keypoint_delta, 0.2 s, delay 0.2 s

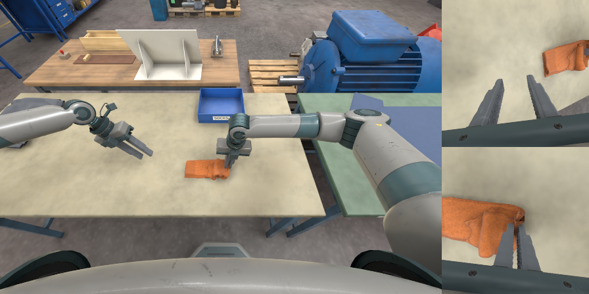R 33 679 384, -12 99 0, 99 12 0, 7. L -312 595 387, 44 90 0, 90 -44 0, 44. Base. Head 0 54. Camera 704, 0 81 58, 100 0 0

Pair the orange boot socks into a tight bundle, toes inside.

R465480499546505500537496500 L500500500 B500500500
